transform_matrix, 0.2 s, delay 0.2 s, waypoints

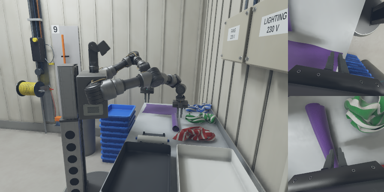R 661 -54 65, 0 0 -100, 94 -33 0, 13. L 461 185 122, 0 0 -100, -94 34 0, 13. Base. Camera 137 -1286 558, 19 95 -25, 98 -19 1
right matrix: 0.335 0.942 0.003 0.661 0.942 -0.335 0.002 -0.054 0.003 0.002 -1.000 0.065; gripper: 0.013
left matrix: -0.336 -0.942 0.001 0.461 -0.942 0.336 0.001 0.185 -0.001 0.000 -1.000 0.122; gripper: 0.013
base: 0.000 0.000 0.000

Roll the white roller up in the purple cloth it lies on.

right matrix: 0.334 0.942 0.000 0.645 0.942 -0.334 0.001 -0.047 0.001 0.000 -1.000 0.073
left matrix: -0.334 -0.943 -0.004 0.461 -0.943 0.334 0.002 0.185 -0.001 0.004 -1.000 0.121
base: 0.001 0.000 0.000
